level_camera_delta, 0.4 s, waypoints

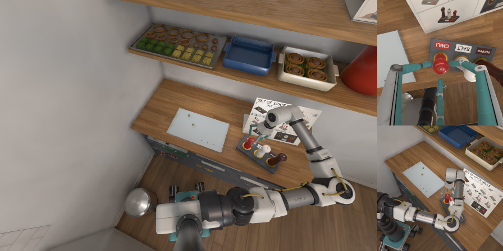R 431 848 363, 0 100 0, 46 0 -89, 57, tips 0 -35 199, 30 18 200, -30 18 199. Base. Camera 1010, -1 87 49, 100 1 0

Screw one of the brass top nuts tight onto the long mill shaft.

R470498516500501500503t500498500i502501500m499501500
